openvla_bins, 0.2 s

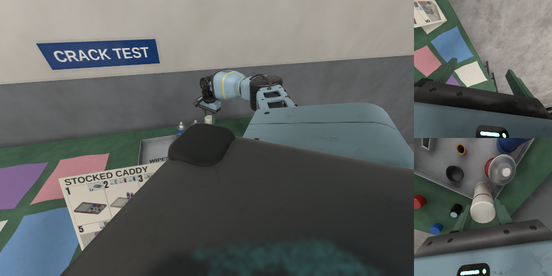R 12 -99 861, 0 75 67, -80 -40 44, 48. L -577 202 49, 0 75 66, -45 59 -67, 110. Base. Head -63 41. Camera 646, 0 -75 -66

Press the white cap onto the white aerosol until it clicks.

127 126 127 129 128 129 159 128 128 128 128 128 128 255 128 128 128 128 128
